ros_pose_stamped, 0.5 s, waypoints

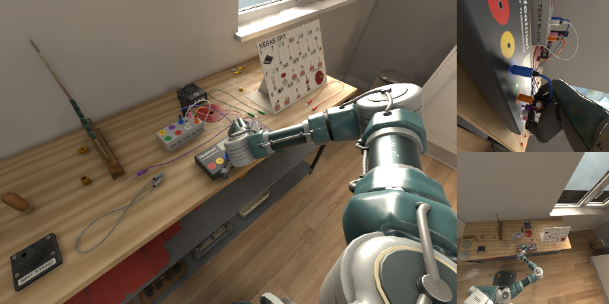R 547 -384 60, 13 -80 -58, 99 17 0, 1, tips 18 34 106, 19 56 109, 6 45 63, -10 43 56, -22 42 51. Base. Camera 121 -44 599, 56 -33 -76, -51 -86 0
pose: {position: {x: 0.5472, y: -0.3844, z: 0.0600}, orientation: {x: 0.574, y: 0.680, z: -0.295, w: 0.347}}
gripper: {position: 0.0012}
thumb: {thumb_x: 0.0177, thumb_y: 0.0344, thumb_z: 0.1063}
index: {index_x: 0.0194, index_y: 0.0565, index_z: 0.1086}
middle: {middle_x: 0.0063, middle_y: 0.0446, middle_z: 0.0628}
ring: {ring_x: -0.0102, ring_y: 0.0433, ring_z: 0.0558}
little: {little_x: -0.0218, little_y: 0.0418, little_z: 0.0507}
base: {forward: 0.0000, left: 0.0000, turn_left: 0.000}

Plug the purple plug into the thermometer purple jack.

pose: {position: {x: 0.5454, y: -0.3836, z: 0.0572}, orientation: {x: 0.575, y: 0.681, z: -0.292, w: 0.346}}
gripper: {position: 0.0008}
thumb: {thumb_x: 0.0196, thumb_y: 0.0505, thumb_z: 0.0977}
index: {index_x: 0.0225, index_y: 0.0404, index_z: 0.0980}
middle: {middle_x: 0.0063, middle_y: 0.0446, middle_z: 0.0627}
ring: {ring_x: -0.0103, ring_y: 0.0436, ring_z: 0.0557}
little: {little_x: -0.0211, little_y: 0.0410, little_z: 0.0514}
base: {forward: 0.0000, left: 0.0002, turn_left: 0.000}
